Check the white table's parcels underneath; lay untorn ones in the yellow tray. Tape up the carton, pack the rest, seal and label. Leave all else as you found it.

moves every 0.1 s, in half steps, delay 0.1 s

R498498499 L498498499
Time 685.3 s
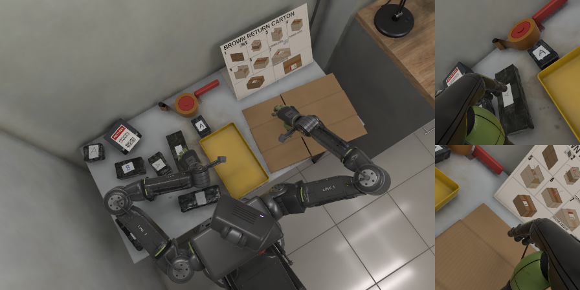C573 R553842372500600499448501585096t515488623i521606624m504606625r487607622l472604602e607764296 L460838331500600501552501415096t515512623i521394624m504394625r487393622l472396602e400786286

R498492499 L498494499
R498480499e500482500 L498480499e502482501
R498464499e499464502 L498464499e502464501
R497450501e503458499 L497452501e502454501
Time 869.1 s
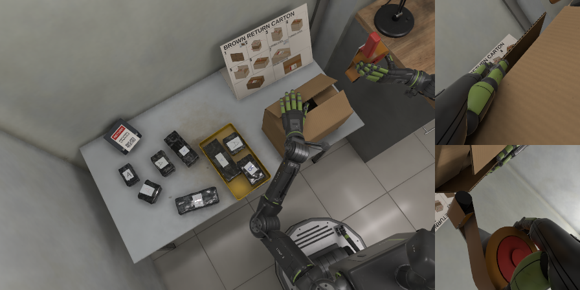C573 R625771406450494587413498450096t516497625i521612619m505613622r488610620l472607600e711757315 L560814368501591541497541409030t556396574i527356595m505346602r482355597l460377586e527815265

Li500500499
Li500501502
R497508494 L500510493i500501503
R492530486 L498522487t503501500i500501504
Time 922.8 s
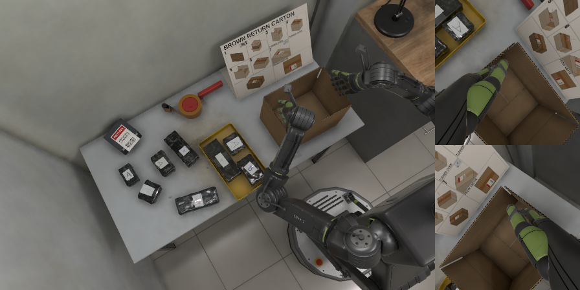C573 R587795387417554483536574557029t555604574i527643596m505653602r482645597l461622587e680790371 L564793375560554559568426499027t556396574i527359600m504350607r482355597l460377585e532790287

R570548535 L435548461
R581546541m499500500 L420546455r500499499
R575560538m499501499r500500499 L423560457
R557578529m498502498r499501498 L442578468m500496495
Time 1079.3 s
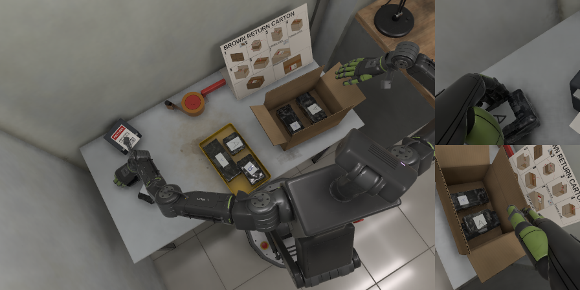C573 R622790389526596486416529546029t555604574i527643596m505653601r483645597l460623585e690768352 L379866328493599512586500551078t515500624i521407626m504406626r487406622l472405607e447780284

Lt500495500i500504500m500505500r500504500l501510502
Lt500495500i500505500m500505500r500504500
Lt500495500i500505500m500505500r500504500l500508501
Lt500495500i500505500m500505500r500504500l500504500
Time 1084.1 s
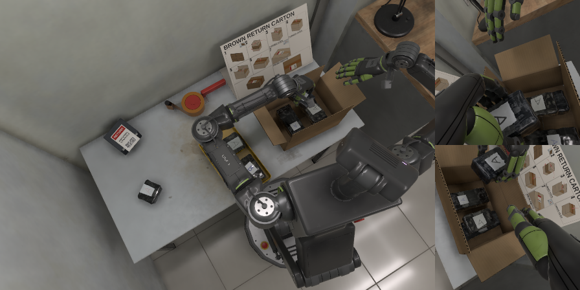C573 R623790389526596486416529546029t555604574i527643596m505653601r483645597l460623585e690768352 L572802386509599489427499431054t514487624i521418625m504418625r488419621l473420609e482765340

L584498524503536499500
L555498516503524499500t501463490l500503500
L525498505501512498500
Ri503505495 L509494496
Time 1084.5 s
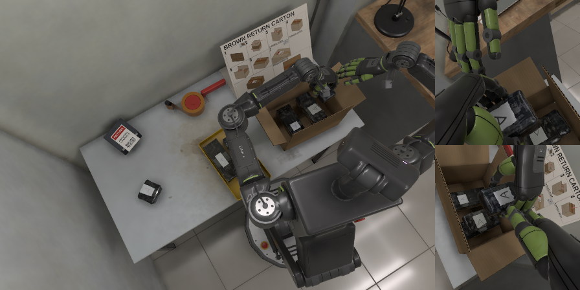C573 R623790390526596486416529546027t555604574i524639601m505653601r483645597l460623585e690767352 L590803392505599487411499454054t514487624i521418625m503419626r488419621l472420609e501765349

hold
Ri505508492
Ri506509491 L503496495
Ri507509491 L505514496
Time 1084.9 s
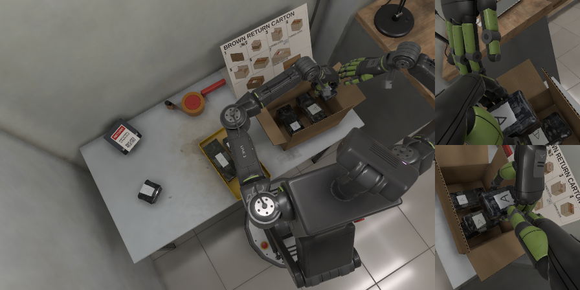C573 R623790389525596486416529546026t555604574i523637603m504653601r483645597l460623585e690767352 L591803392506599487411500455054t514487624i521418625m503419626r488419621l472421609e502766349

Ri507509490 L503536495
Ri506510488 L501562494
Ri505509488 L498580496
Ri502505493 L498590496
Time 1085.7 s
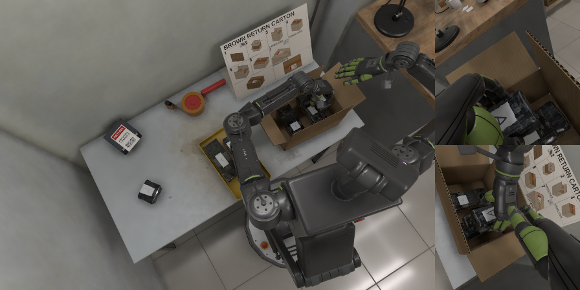C573 R623790389525596486416529546031t555604574i529646594m504653601r483645597l460623585e690768352 L592831393506599487410500456054t514487624i521418625m504419626r488419621l472421609e504780346

L498552496
L498536496
L497522498
L498510496
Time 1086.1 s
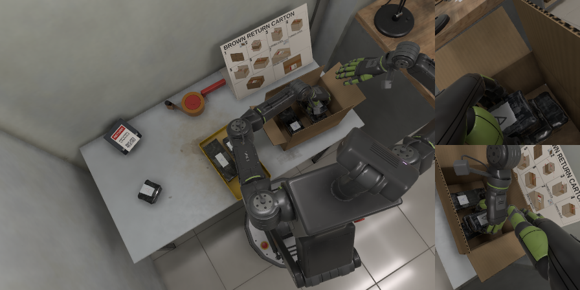C573 R623790389526596486416529546030t555604574i527644597m504653601r483645597l460623585e690768352 L592844392506599487410500456054t514487624i521418625m504419626r488419621l472421609e506787344

hold
hold
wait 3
L497496498
L495496497
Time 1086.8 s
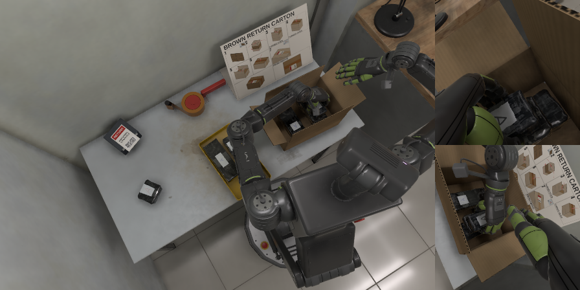C573 R623790389526596486416529546030t555604574i527644597m504653601r483645597l460623585e690768352 L591845392506599487410500456054t514487624i521418625m504419626r488419621l472421609e507788343

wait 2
L499498497
Lt501471494i500515498m500508498r500503500
Lt500490499i500505500m500503500r500501500l500501500
Lt500501500i500499500m500499500r500499500l500499500
Lt500503500i500497500m500497500r500497500l500497500
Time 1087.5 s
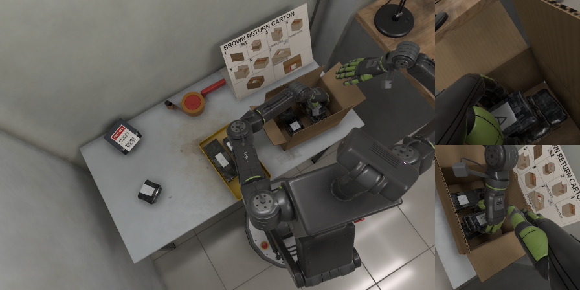C573 R623790389525596486416529546030t555604574i527644597m504653601r483645597l460623585e690768352 L591845392506599487410500456055t515488625i521418625m504418625r487419621l472421609e506788343

Lt500504500i500495500m500495500r500495500l500495500
Lt500517499i500483500m500484500r500485500l500484498
Lt500522498i500481499m500478499r500478500l500480494
Lt500517498i500488499m500484499r500483500
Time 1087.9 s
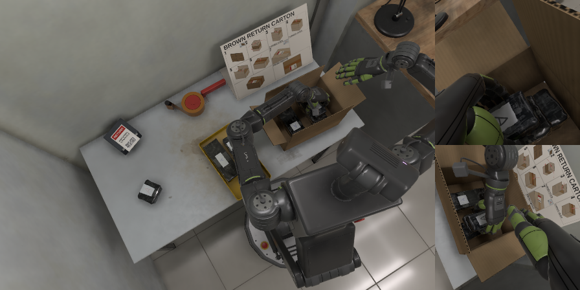C573 R623790389526596486416529546030t555604574i527644597m504653601r483645597l460623585e690768352 L591845392506599487410500456070t515495625i521410626m504411626r487412622l472413609e506788343

Lt500507499i500495499l500493496
hold
Lt500499501
hold
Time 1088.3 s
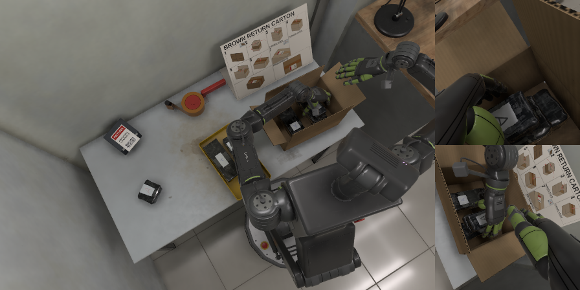C573 R623790389526596486416529546030t555604574i527644597m504653601r483645597l460623585e690768352 L591845392506599487410500456096t515512623i521396625m504395625r487395622l473401605e506788343

hold
hold
L499494497
L499478497
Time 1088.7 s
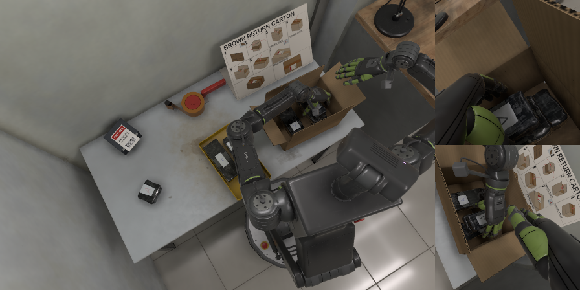C573 R623790389526596486416529546030t555604574i527644597m504653601r483645597l460623585e690768352 L591845392506599487410500456096t515510624i521396625m504395625r487395622l473400605e506788343

L499456497
L497428498e489460514
L498404499e488446516
L499392497e493444517
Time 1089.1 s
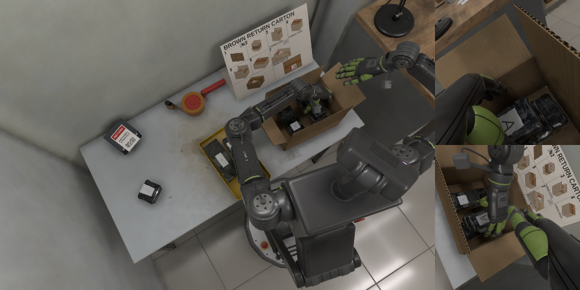C573 R623790389526596486416529546030t555604574i527644597m504653601r483645597l460623585e690768352 L591836392506599488410500456096t515510624i521396625m504395625r487395622l473400605e504783345

L499390497e496446514
L498392499e499444513
L498396499e500442512
L499418497e505460508
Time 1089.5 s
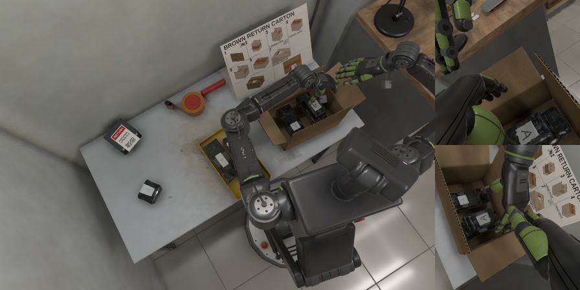C573 R623790389525596486416529546030t555604574i527644597m504653601r483645597l460623585e690767352 L591813392506599488410500456096t515510624i521396625m504395625r487395622l473400605e502771348

Ri500498501 L504438493m501500500e506470506
Ri500499501m501501500 L506462494e509482505
Ri499500499 Lm503498500e508494502
Ri499502497m502499502 Li500497499
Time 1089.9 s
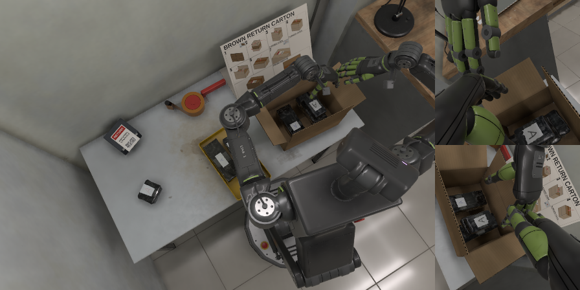C573 R623789390523597488415526546030t555604574i528642599m503655600r483645597l460623585e691767351 L590802392505599486411498454096t515510624i521398625m502397625r487395622l473400605e502765349

Ri498502497 Li500496499m504497500
Rm503497503 L510486494 B500501500
Ri498502498 Li500496498m504498499 B498510500
Ri497502498 B494524499
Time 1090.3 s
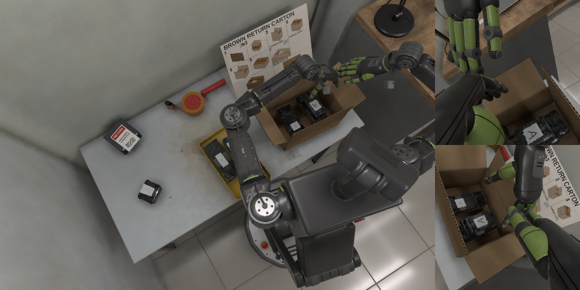C573 R623789390522597488415525546030t555604574i528642597m503655600r483645597l460623585e691766350 L590802392505599485411498454096t515510624i521397625m503396626r487395622l473400605e502765349

Rm504497503 B491537498
Rm504497504 Li499494498m503498499 B490543498
Rm505497504 L499482490m503497499 B491541499
Ri496503497 Li499493497 B493529499
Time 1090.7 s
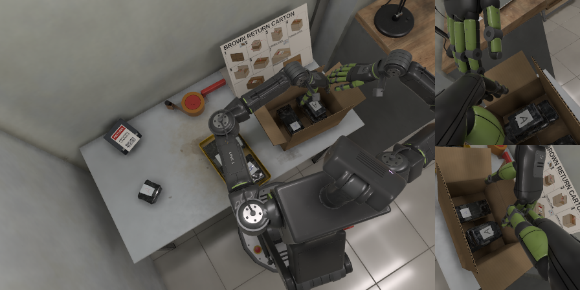C573 R610789382522597488415525547030t555604574i528642598m503654600r483645597l460623585e679767343 L578801385505599485411498454096t515510624i521399626m504397625r487396622l473400605e489765341

Rm505496504 Lr501499499 B497512499
Ri496503497m506496505
Li500494498
Ri495503497
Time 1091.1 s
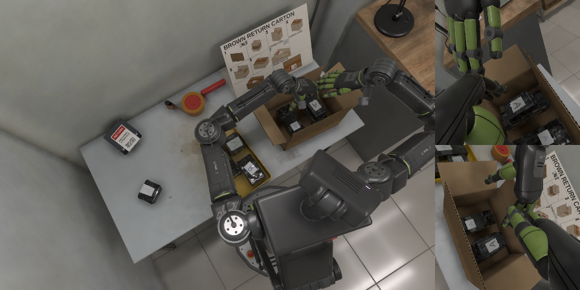C573 R603789378523597488415525547030t555604574i528643598m503654601r483645597l460623585e673766338 L570801381506599485411498455096t515510624i521398625m504396625r488396621l473400605e484765338

Rm507497504 Lr500498500
Rm507498503 Li500495498
Ri494505494m507497503 Li499495498
Rm507496504
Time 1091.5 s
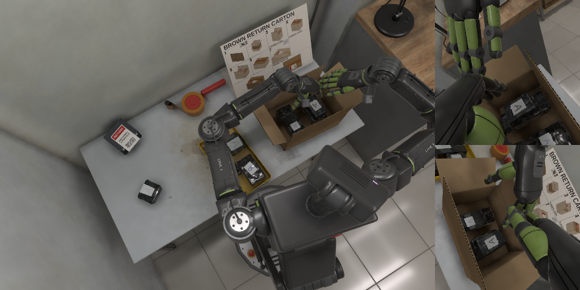C573 R604789378522597488415525547030t555604574i528642598m503655601r483645597l460623585e673766339 L571802381505599485411498455096t515510624i521395625m504395625r488394621l473400605e483765338

Ri494504494 Li499496498r500501500
Rm508495505
Rm508496503 L506484494
Ri493505493m508497502 L486484485506508497500
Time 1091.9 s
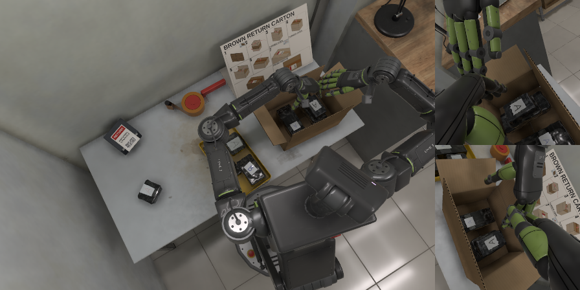C573 R605789378522597488415525547029t555604574i528641600m503653603r483645597l460623585e673766338 L572802381505599485411497455096t515510624i521397625m504396625r488395621l473400604e484765338

Ri492506492m508497502 L461484475506512497500
Ri491505492m507497501 L427488462505514496500i500494498m502498500
Ri488504494 L401492451505518496500i500496499
Rm498502497 L388498446505520496500i501500500m500501501
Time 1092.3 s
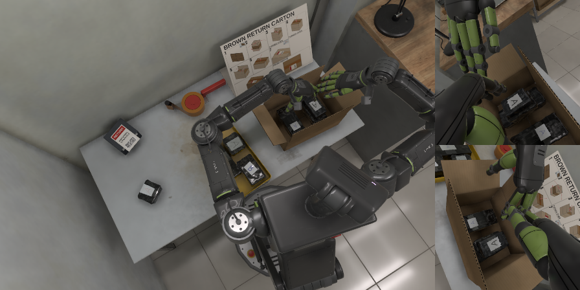C573 R604790378523596488415526545029t555604574i528645595m510650606r483645597l460623585e672767339 L563800377504599485408498460096t515510624i520395624m505393625r488395621l473400604e475766335

Ri501500500m495504496 L384500445502520497500m498502500e405514444
Ri503499501m497503498 L384500445501520498500i500503501m498502500e409508437
Ri504501499m497501499 L384500445500520500500
L383502447500520500500
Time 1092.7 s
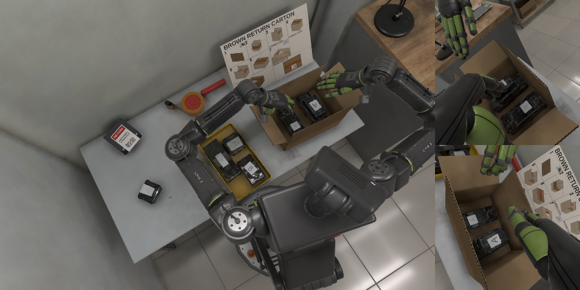C573 R604790378525596486416529546030t555604574i524644597m506653602r483645597l460623585e671767340 L539800366505599487404501474096t515510624i521395624m505395625r488395621l473400604e454768323

Ri502502498 L384504448498520499500
Ri501501499 L383510447498520499500
L383514447500520500500e445502421
L385516446500520500500e450496419
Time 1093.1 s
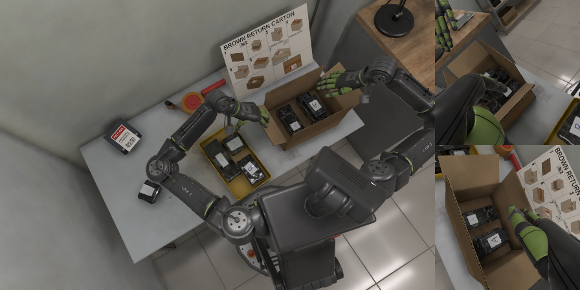C573 R604790378525596486416529546030t555604574i527645595m505653602r483645597l460623585e671767340 L514800354503599487401501488096t515510624i521396625m504395625r488395621l473400604e439771306

L385518446498518499500
L385518446498518499500
L384520448499520502500
L384520448499520502500
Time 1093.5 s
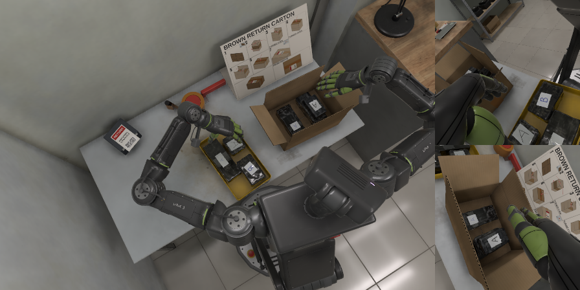C573 R604790378525596486416529546031t555604574i527646595m505653602r483645597l460623585e671767340 L489804343502599487400502502096t515510624i521396625m504395625r488395621l473400604e430770288

L385522446498518499500
L387528447498518499500e486488438
L389536448500518500500e489486447
L392544450500518500500
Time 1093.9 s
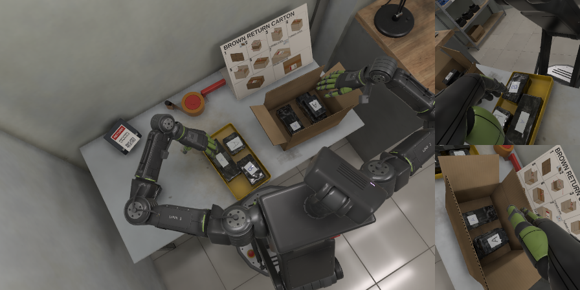C573 R604790378525596486416529546031t555604574i527646595m505653602r483645597l460623585e671767340 L464809332500599487401502516096t515510624i521396625m504395625r488395621l473400604e426768274

L394552451499518502500
L396556452499518502500
L398558452499516502500
L398556452500516500500
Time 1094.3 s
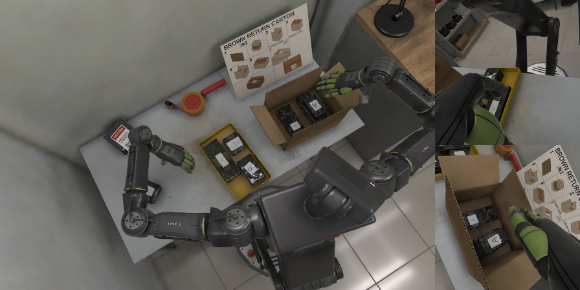C573 R604790378525596486416529546031t555604574i527646595m505653602r483645597l460623585e671767340 L441820322499599488404503529096t515510624i521396625m504395625r488395621l473400604e425768266

L397556451500518500500
L398558452499518502500
L404558455501516503500
L422560463501514503500
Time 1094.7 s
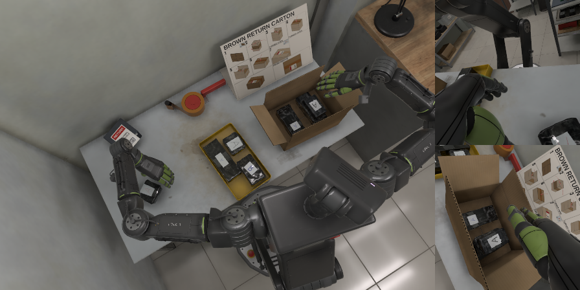C573 R604790378525596486416529546031t555604574i527646595m505653602r483645597l460623585e671767340 L418832312498599488409503540096t515510624i521396625m504395625r488395621l473400604e425770265

L445562472499510502500e507516527
L471552483e506516525
L491536492
L501520498
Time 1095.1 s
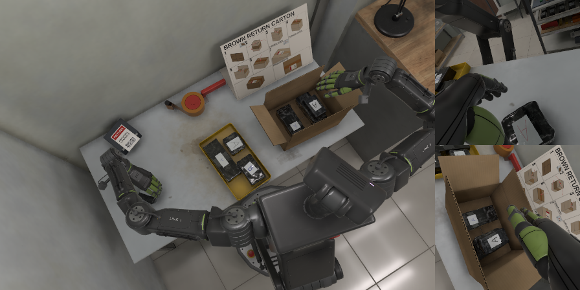C573 R604790378526596486416529546031t555604574i527646595m505653602r483645597l460623585e671767340 L406845306497599488411503546096t515510624i521396625m504395625r488395621l473400604e426774270

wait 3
L501498498
hold
L503498499
hold
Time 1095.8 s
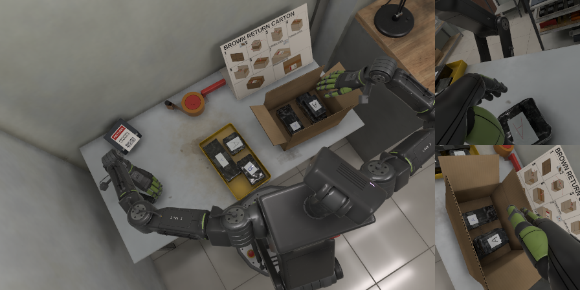C573 R604790378526596486416529546031t555604574i527646595m505653602r483645597l460623585e671767340 L405848306497599488412503547096t515510624i521396625m504395625r488395621l473400604e427775271

hold
hold
L504516493500502500500
L505532487
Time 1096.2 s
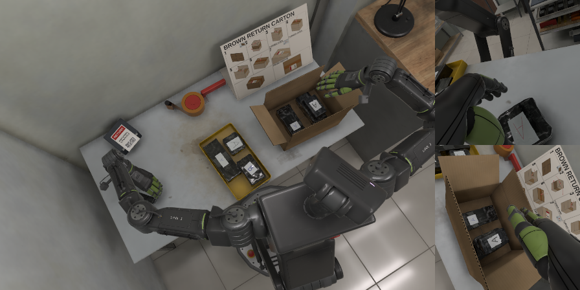C573 R604790378526596486416529546031t555604574i527646595m505653602r483645597l460623585e671767340 L406848306497599488412503547096t515510624i521396625m504395625r488395621l473400604e427775271

L506542490
L503546495
L502542497
L501534498
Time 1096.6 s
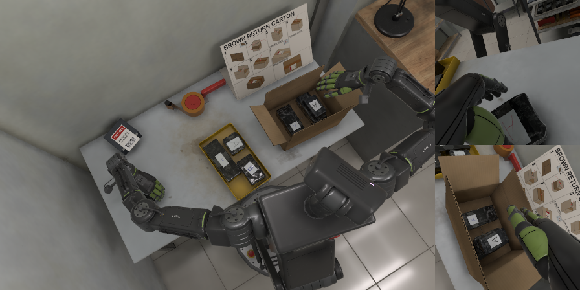C573 R604790378526596486416529546031t555604574i527646595m505653602r483645597l460623585e671767340 L406858304497599488412503547096t515510624i521396625m504395625r488395621l473400604e428780272

L501518498
hold
hold
hold
hold
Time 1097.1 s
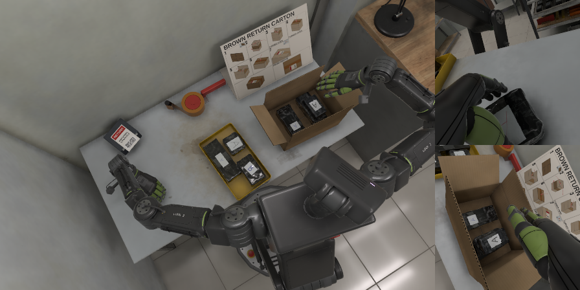C573 R604790378526596486416529546031t555604574i527646595m505653602r483645597l460623585e671767340 L406862304497599488412503547096t515510624i521396625m504395625r488395621l473400604e429782275

L500472500
L502444501
L503432499
L502438497
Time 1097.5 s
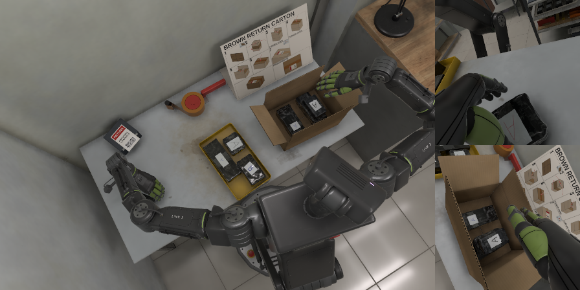C573 R604790378526596486416529546031t555604574i527646595m505653602r483645597l460623585e671767340 L406854304496599488412503547096t515510624i521396625m504395625r488395621l473400604e428779272

L501462498
hold
hold
hold
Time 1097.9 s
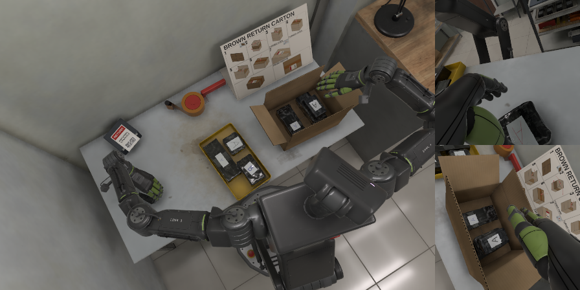C573 R604790378526596486416529546031t555604574i527646595m505653602r483645597l460623585e671767340 L406848304496599488412503547096t515510624i521396625m504395625r488395621l473400604e426775269

L497516498501500503500
L492536498501498505500
L494548499500498504500
L498550499
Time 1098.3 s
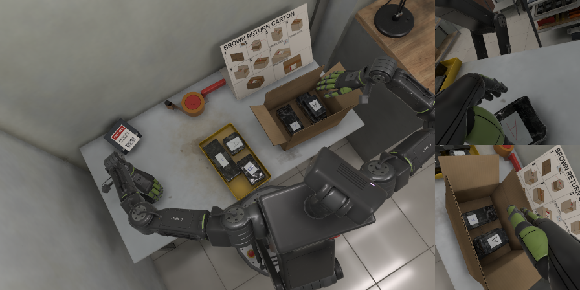C573 R604790378526596486416529546031t555604574i527646595m505653602r483645597l460623585e671767340 L405853304495599488411501546096t515510624i521396625m504395625r488395621l473400604e427777270

L500546500
L501536498501500503500
L501520498
hold
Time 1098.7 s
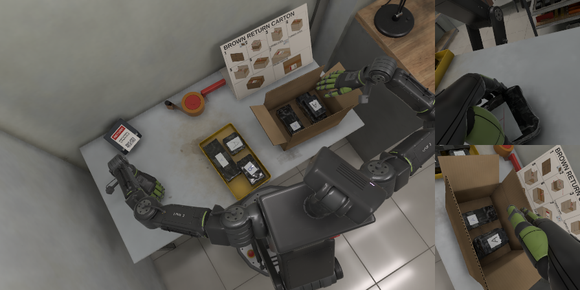C573 R604790378526596486416529546031t555604574i527646595m505653602r483645597l460623585e671767340 L405863304494599488411500546096t515510624i521396625m504395625r488395621l473400604e430783275

hold
hold
Lt500493501i500506501m500505500r500506500l499505503
Li500507501
Lt500494500i500501500m500505500r500506500
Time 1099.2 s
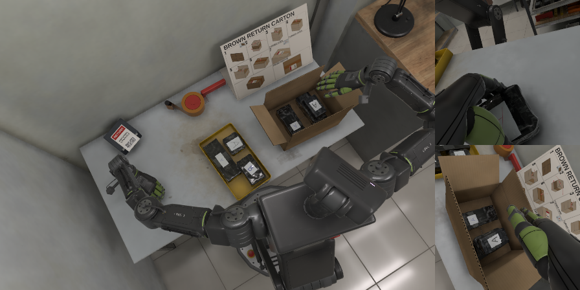C573 R604790378526596486416529546031t555604574i527646595m505653602r483645597l460623585e671767340 L405863304493599488411500546096t515509624i521397625m504397625r488396621l473401605e430783275

Lt500496500m500505500r500506500l500503501
Lt500496500m500505500r500506500
Lt500495500m500505500r500506500l500498499
Lt500495500m500505500r500506500
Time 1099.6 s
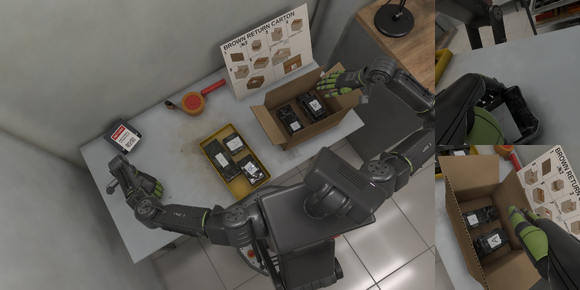C573 R604790378526596486416529546031t555604574i527646595m505653602r483645597l460623585e671767340 L405863304493599488411500546085t515501624i521399625m504404625r488405621l472406607e430783275

Lt500495500m500505500r500506500l500497499
Lt500495500m500505500r500506500
Lt500501500m500505500r499500500l500497499
Lt500493500i500505501m500501500r500499500l500499500
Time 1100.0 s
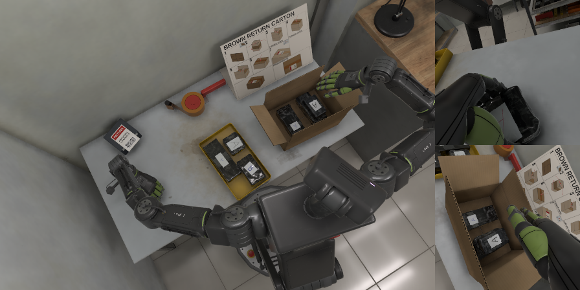C573 R604790378526596486416529546031t555604574i527646595m505653602r483645597l460623585e671767340 L405863304493599488411500546078t515497624i521398625m504409625r488411621l472402606e430783275

Lt500478499i500512502m500504500l500501501
Lt502464496i500519503m500508500r500501500
Lt502464495i500518502m500512499r500506500
L501494498t502464493i500519501m500515498r500508500l500503501
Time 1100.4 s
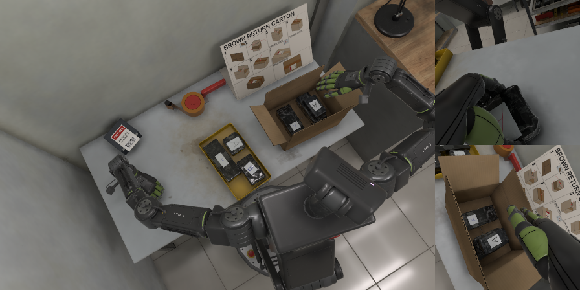C573 R604790378526596486416529546031t555604574i527646595m505653602r483645597l460623585e671767340 L405863304493599488411500546072t515492624i521404626m504408625r487409621l472403606e430783275

L501480498e492484493
L503462499t501464493i500517501l500502501e488474486
L506438501t499463493i500514501m500513499r500506500l500502501
L516418505500498500500
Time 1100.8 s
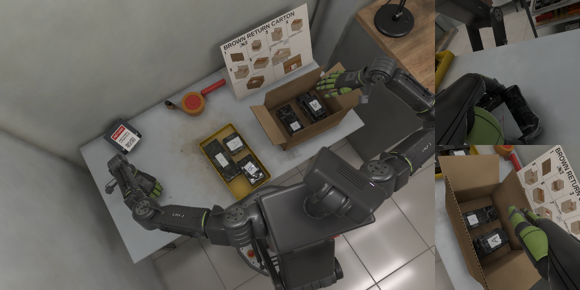C573 R604790378526596486416529546031t555604574i527646595m505653602r483645597l460623585e671767340 L405859304493599488411500546070t517493624i521407626m504410625r487411621l473407608e428780273

L537416515500494500500
L563424528501490498500
L581430536501486498500
L592434541498484499500t498463493i500515501l500501500
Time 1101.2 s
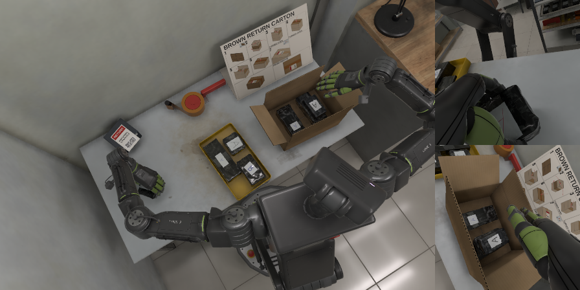C573 R604790378526596486416529546031t555604574i527646595m505653602r483645597l460623585e671767340 L412843308494599488410499543070t517493624i520406626m504410625r487411621l472407608e426773266

L596436543498484499500
L597436544500484500500e497484505
L597436544501482498500
L597436544501482498500t497463493i501514501r501506500l501501501
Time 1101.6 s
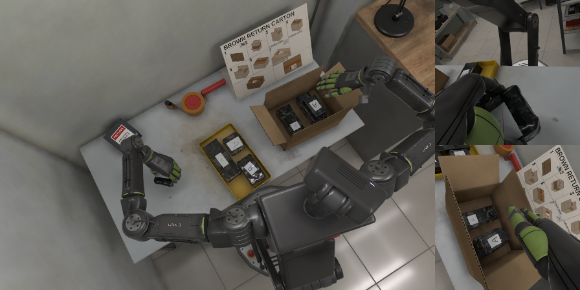C573 R604790378526596486416529546031t555604574i527646595m505653602r483645597l460623585e671767340 L433829317494599487405499532070t517493624i520407626m504410625r487412621l472407608e425769264

L597438544501484498500
L596438545501484498500
L601446546501482498500
L603454547501482498500
